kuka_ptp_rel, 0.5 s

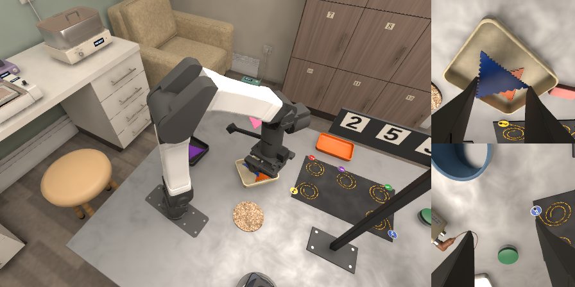R joints 0 4 99 77 89 -2, 307 -299 127, -1 1 -100, -4 100 1, 75. L joints 31 5 116 57 83 -69, 311 173 48, -2 -14 -99, 99 -17 1, 59. Camera -98 44 640, 52 37 -77, 58 -82 0

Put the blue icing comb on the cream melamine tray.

L: PTP_REL {A1 -0.30, A2 0.00, A3 2.08, A4 -2.02, A5 0.17, A6 -0.65}
L: GRIP(57.9)
